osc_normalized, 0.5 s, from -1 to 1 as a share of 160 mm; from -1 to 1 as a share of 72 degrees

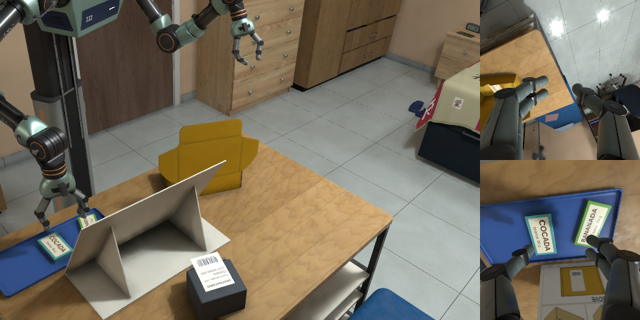R 355 -602 87, 5 -2 -100, 48 87 1, 80, tips 0 -49 145, 12 48 147, -12 48 147. L 616 205 315, 40 -10 -91, 72 64 24, 37, tips 0 28 146, 12 -26 146, -12 -26 147. Base. Camera 1062 -1377 955, -23 80 -56, 94 32 7

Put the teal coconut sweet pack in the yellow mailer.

[-0.058, -0.221, -0.062, -0.004, 0.002, 0.032, -0.27, 0.000, 0.000, 0.000, 0.000, 0.000, 0.000, 0.000, 0.000, 0.000, 0.000, 0.000, 0.000, 0.000, 0.000, 0.000, 0.42, 0.000, 0.000, 0.000, 0.000, 0.000, 0.000, 0.000, 0.000, 0.000, 0.000, 0.000, 0.000]
